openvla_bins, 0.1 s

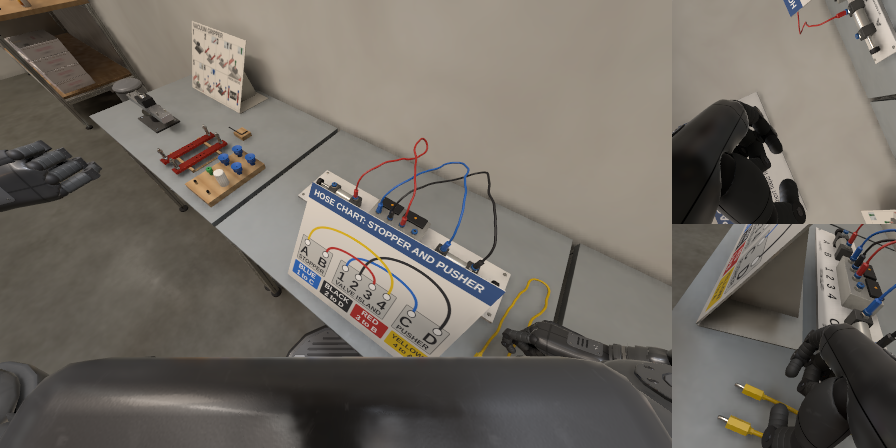R 376 281 462, -24 68 70, -64 -65 41, 17, tips 17 25 106, 17 69 108, 6 44 74, -10 40 66, -21 39 59. L -450 -107 395, 1 -65 76, -100 3 4, 16, tips 17 -26 106, 17 -69 108, 6 -44 74, -10 -40 66, -21 -39 60. Base. Head 0 56. Camera 639, 0 -55 -83

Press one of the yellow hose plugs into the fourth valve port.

123 136 137 128 128 128 45 128 128 128 128 128 128 128 128 128 128 128 128 128 128 128 128 128 128 128 128 128 41 128 128 128 128 128 128 128 128 128 128 128 128 128 128 128 128 128 128 128 128
